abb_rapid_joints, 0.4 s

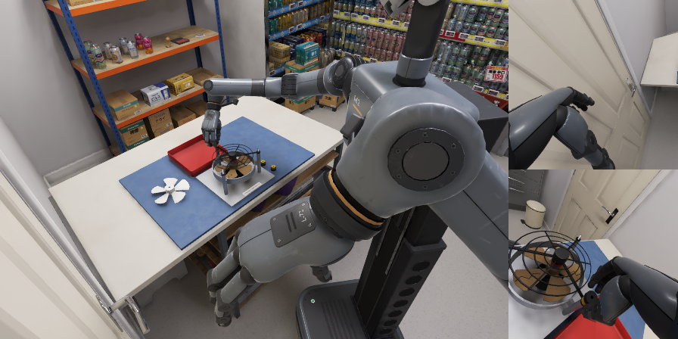R joints 26 57 -7 52 92 -84 -86, 531 -535 167, 0 0 -100, 46 89 0, 31, tips 17 23 123, 26 70 125, 6 70 124, -13 40 67. L joints -5 88 50 121 94 -97 28, 430 416 615, 0 0 -100, -100 0 0, 96, tips 17 13 122, 29 -106 123, 6 -107 125, -18 -107 121. Torso joints 862. Base. Camera 459 601 946, -6 -76 -65, -99 12 -5
T_ROB_R: MoveAbsJ [25.8,56.7,-7.2,52.3,92.2,-83.6,-85.6], vmax, fine, tool0;
T_ROB_R: g_MoveTo 31.1;
T_ROB_R: Set_thumb [16.7,22.8,123.4];
T_ROB_R: Set_index [25.6,70.3,124.7];
T_ROB_R: Set_middle [5.6,70.5,124.1];
T_ROB_R: Set_ring [-13.1,40.0,66.7];
T_ROB_L: MoveAbsJ [-5.0,88.1,50.2,120.6,93.9,-97.5,28.5], vmax, fine, tool0;
T_ROB_L: g_MoveTo 96.0;
T_ROB_L: Set_thumb [16.9,12.7,121.9];
T_ROB_L: Set_index [29.1,-106.0,123.5];
T_ROB_L: Set_middle [5.6,-106.9,124.6];
T_ROB_L: Set_ring [-18.0,-107.0,121.0];
Set_torso [862.1];
Set_base [0.0,0.0,0.0];

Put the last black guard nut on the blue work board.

T_ROB_R: MoveAbsJ [4.7,59.2,-1.0,79.2,82.0,-58.4,-39.9], vmax, fine, tool0;
T_ROB_R: g_MoveTo 30.9;
T_ROB_R: Set_thumb [16.8,22.3,123.4];
T_ROB_R: Set_index [26.1,70.1,124.7];
T_ROB_R: Set_middle [5.6,70.6,124.1];
T_ROB_R: Set_ring [-13.1,40.0,66.8];
T_ROB_L: MoveAbsJ [-5.1,88.2,50.1,120.5,93.9,-97.4,28.3], vmax, fine, tool0;
